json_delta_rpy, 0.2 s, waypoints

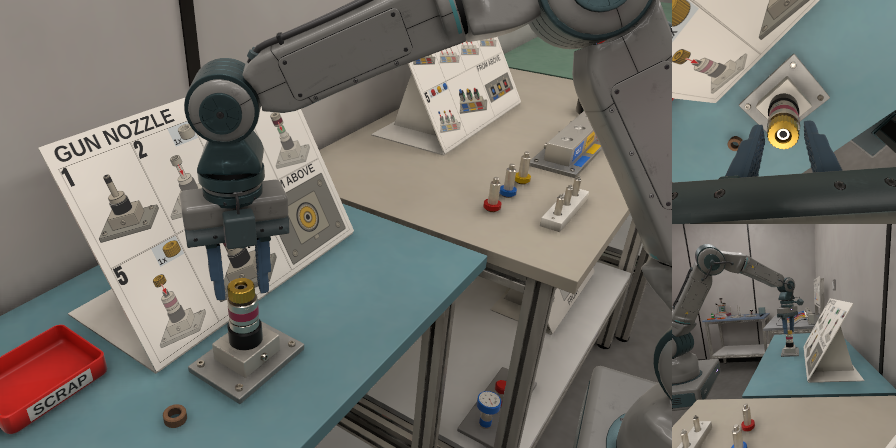R 567 104 120, 0 0 -100, -73 -68 -1, 40. Camera 206 574 547, 39 -77 -51, -89 -45 0

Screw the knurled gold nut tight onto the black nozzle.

{"arm": {"position": {"x": 0.1, "y": 0.2, "z": 0.4}, "rotation": {"roll": 0.1, "pitch": -0.4, "yaw": 22.2}}}
